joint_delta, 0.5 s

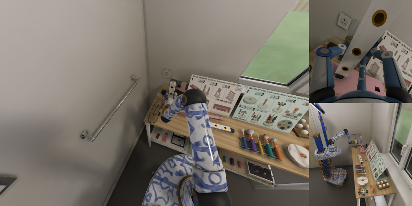R joints -25 59 14 107 27 -81 73, 650 271 186, 100 8 -3, 8 -100 1, 31, tips 0 -37 147, 9 14 141, -9 13 142. Torso joints 569. Base. Head 22 50. Camera 12 180 809, 60 24 -77, 38 -93 0

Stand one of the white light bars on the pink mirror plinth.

R497520498487498491504485t500538483i502475494m497476494 B500500500
